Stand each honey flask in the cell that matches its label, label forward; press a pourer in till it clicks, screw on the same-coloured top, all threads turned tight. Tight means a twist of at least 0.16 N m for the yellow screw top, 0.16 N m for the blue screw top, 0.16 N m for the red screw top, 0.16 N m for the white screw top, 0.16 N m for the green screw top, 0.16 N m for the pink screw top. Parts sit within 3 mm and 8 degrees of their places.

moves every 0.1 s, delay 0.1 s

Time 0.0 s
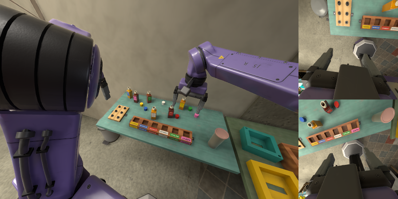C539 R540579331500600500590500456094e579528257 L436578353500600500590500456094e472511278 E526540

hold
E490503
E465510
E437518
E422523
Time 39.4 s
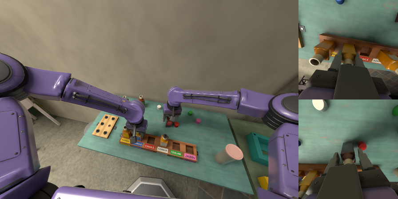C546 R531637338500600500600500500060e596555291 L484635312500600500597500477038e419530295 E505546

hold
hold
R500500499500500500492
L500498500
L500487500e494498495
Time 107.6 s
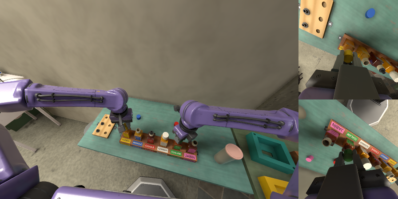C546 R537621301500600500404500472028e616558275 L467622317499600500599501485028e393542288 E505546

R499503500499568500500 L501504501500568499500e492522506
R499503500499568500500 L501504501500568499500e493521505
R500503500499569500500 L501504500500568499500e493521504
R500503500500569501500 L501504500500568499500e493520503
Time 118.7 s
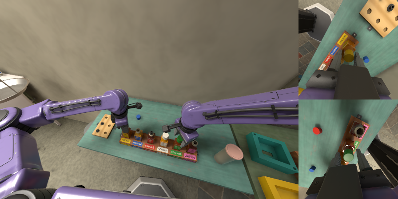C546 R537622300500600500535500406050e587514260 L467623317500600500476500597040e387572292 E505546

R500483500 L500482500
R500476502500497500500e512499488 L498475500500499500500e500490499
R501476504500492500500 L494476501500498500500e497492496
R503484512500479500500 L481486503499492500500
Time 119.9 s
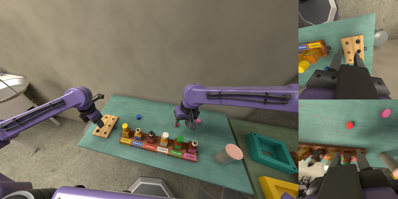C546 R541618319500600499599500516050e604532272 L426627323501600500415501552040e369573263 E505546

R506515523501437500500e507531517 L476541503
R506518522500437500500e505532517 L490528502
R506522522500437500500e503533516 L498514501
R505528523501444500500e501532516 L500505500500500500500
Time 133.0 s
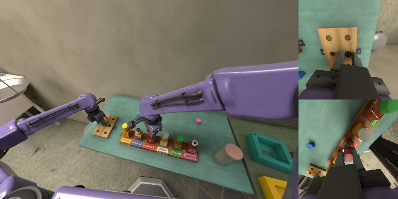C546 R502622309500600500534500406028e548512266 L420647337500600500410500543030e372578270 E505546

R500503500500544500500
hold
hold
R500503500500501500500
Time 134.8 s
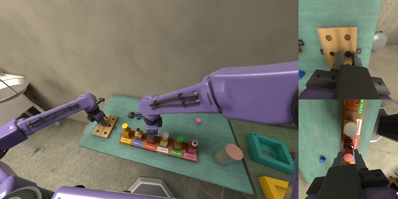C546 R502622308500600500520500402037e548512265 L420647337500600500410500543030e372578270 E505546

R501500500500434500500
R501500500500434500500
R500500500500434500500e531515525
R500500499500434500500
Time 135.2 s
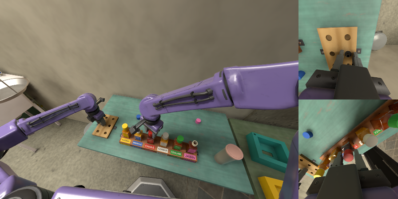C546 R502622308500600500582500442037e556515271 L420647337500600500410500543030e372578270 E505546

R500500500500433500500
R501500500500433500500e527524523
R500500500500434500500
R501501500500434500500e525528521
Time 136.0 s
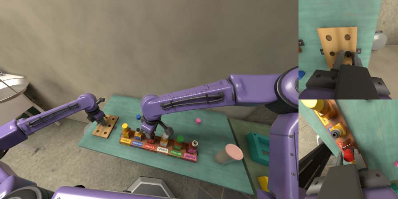C546 R502622308500600500543500590037e576533288 L420647337500600500410500543030e372578270 E505546

R500500500500433500500
R500500500500433500500e512530512
R500500500500433500500
R500500500500434500500e509531510
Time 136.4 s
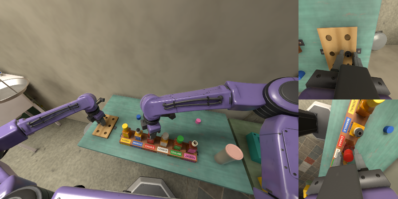C546 R502622308500600499458500591037e581544293 L420647337500600500410500543030e372578270 E505546

R500500500501434500500
R500501500501434500500e507528507
R500501500500434500500
R500500500500433500500e503530506
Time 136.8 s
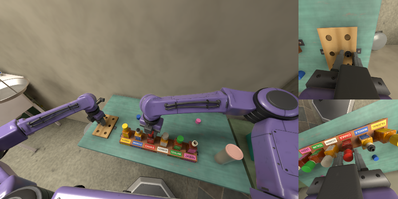C546 R502622308500600500401500516037e584557297 L420647337500600500410500543030e372578270 E505546

R500500500500435500500
R500500500500453500500
R500500500500476500500
hold
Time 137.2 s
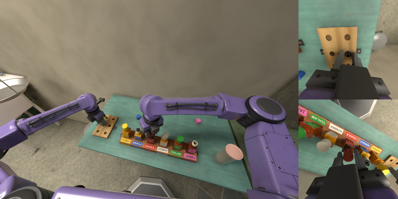C546 R502622309500600500411500454037e585564298 L420647337500600500410500543030e372578270 E505546

hold
hold
R500500499500501500488
hold
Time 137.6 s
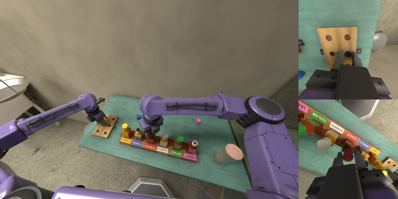C546 R502622309500600500411500454028e585564298 L420647337500600500410500543030e372578270 E505546

hold
R500500500
R500500500500509500495
R500500500500530500500e499492499
R501500500500550500500
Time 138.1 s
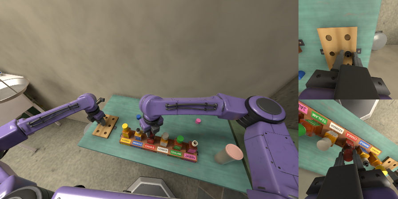C546 R502622308500600500410500457028e585564298 L420647337500600500410500543030e372578270 E505546

R500500500500560500500
R500500499500563500500e495474495
R500500499500564500500
R500501499500564500500e495474493
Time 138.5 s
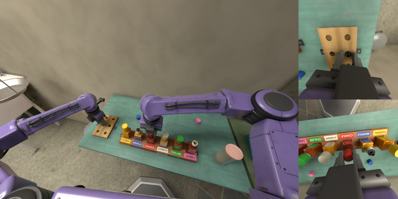C546 R502622308500600500407500536028e584553296 L420647337500600500410500543030e372578270 E505546

R500501500499563500500
R500501500499563500500e492474492
R500500499500564500500
R500501499500564500500e490475490
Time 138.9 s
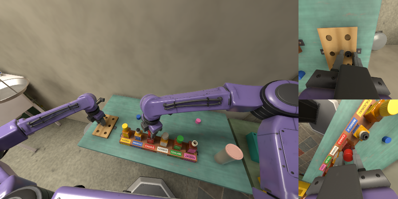C546 R502622309500600500464500593028e580543293 L420647337500600500410500543030e372578270 E505546

R500501500500563500500
R500501500499563500500e487476488
R500501500499563500500
R500501500500564500500e483475485
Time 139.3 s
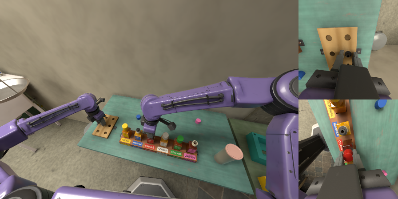C546 R502622308500600500535500594028e577535289 L420647337500600500410500543030e372578270 E505546

R499501500500564500500
R500501500500564500500e480476483
R500501500500563500500
R500501500500563500500e476478481
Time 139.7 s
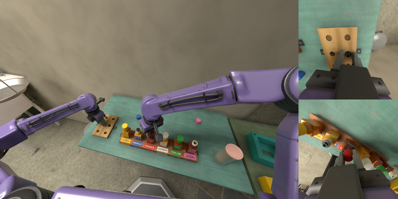C546 R502622308500600500593500537028e570525283 L420647337500600500410500543030e372578270 E505546

R499501500500563500500
R499501500500563500500
R500501500500563500500e472484478
R500500500500559500500
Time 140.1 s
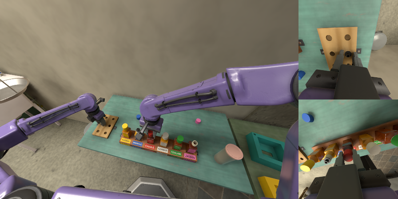C546 R502623308500600500585500447028e557515273 L420647337500600500410500543030e372578270 E505546

R500500500500546500500
R499500500500531500500
R499500500500516500500
hold
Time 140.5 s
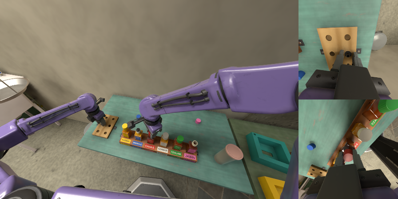C546 R502623308500600500545500411029e551513268 L420647337500600500410500543030e372578270 E505546

hold
R500500500500500500521 L500500500500500500477
hold
hold
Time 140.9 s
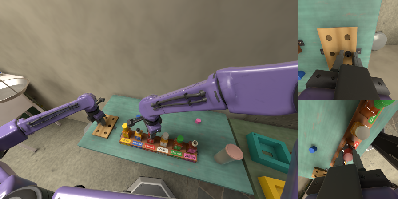C546 R502623308500600500543500410048e551513268 L420647337500600500410500543013e372578270 E505546

hold
hold
R501491500 L500492500500500500496
R501480500e511495494 L501481500
R502475501500498501500 L507475499
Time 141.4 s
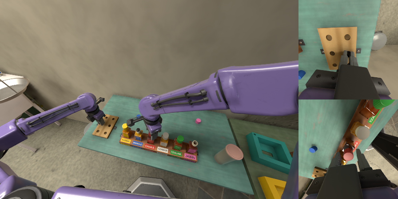C546 R502619308500600500543500410049e552512266 L420644337500600500410500543010e372577269 E505546

R506477502500495501500 L516476497
R519486508500484500500 L534476494
R534495515500471500500 L551474491
R547503520500457500500e552513517 L564472488
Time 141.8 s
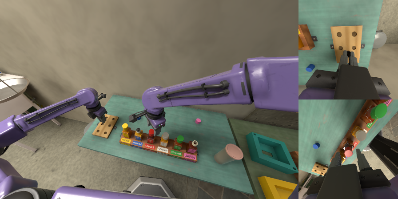C546 R506613310500600500554500416049e558511266 L429636336500600501410500543010e373576272 E505546

R554507523500446500500e562521520 L569471487
R556509523500440499500e564528518 L571471487e530489542
R553509523500437499500e561533514 L572472487e536486543
R550509521500437499500e556536509 L571473486e542483543
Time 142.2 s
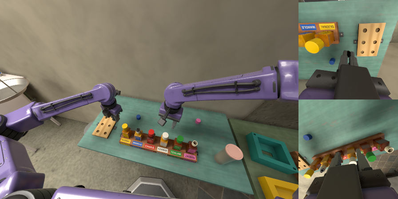C546 R525616318499600500596501471049e579518272 L454625331500600501410499543010e380572285 E505546

R548510521501437500500e552537505 L571473485e547479540
R548513520501437500500e547539502 L572475484e552478536
R549516520501437499500e542540500 L572477482e556478532
R550519521500437499500e537542498 L572483478e559480527
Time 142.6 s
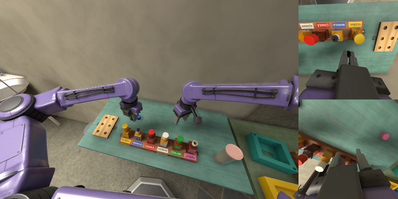C546 R544620326499600500586501551049e600532274 L481615325499600500410499543010e398564301 E505546

R552521522500438499500e533541495 L571488474e562483522
R556523524500442500500e529539492 L571493472e564486517
R560525525501449500500e525536491 L572495470e567488511
R559527524501465500500e518530493 L572496470e569490505
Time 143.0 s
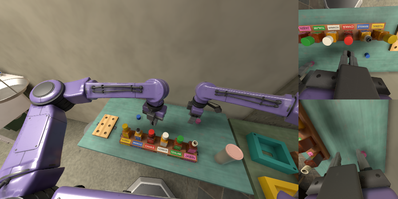C546 R564628335499600499525501597049e613547273 L508611316499600500410499543010e422557310 E505546

R554528522501483499500e512524496 L572497470e570492499
R539526516 L572498470e571495493
R522523510 L571499469e570498487
R509515505 L564502472e563502484
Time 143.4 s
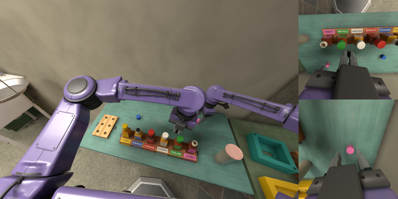C546 R582638342500600499503501600049e619557271 L535610304499600500410499543010e448553310 E505546

L555505477e552506483
R499501500 L537510485
L519515493
R499499500500500500500 L506513499
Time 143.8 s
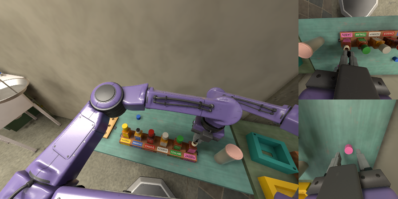C546 R584642343500600500503500600049e618559272 L554613296499600500410499543010e470556303 E505546

L501507501
hold
hold
R500510501 L500503501
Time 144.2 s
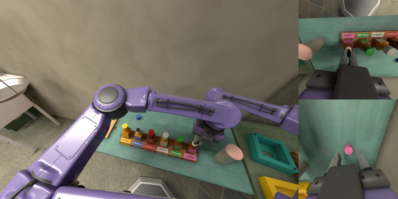C546 R584641343500600500503500600049e619559272 L555615295500600500410500543010e471557303 E505546

R500520502 L500506502
R500526501 L500509502
R500524501 L500510501
R501515500 L499512500
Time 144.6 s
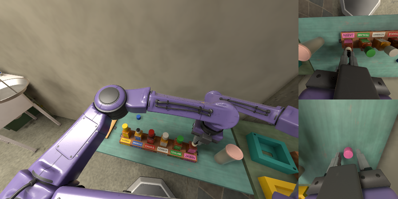C546 R584648343500600499503501600049e618561273 L555617296500600500410500543010e471557303 E505546

L499513500
L500516500
L500519500
L500521500e501513502
